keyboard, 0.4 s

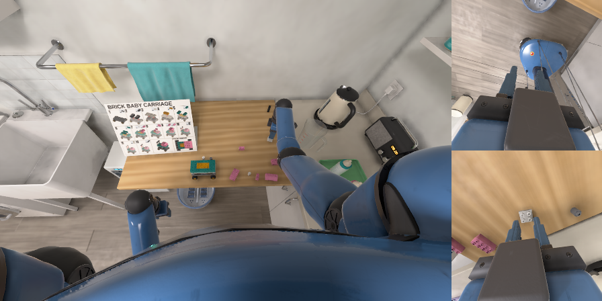R 276 781 580, 0 100 0, 32 0 95, 29. L -271 742 123, 0 100 0, 98 0 17, 40. Base. Head -10 59. Camera 833, 0 86 51, 100 0 0

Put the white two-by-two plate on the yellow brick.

R> f9
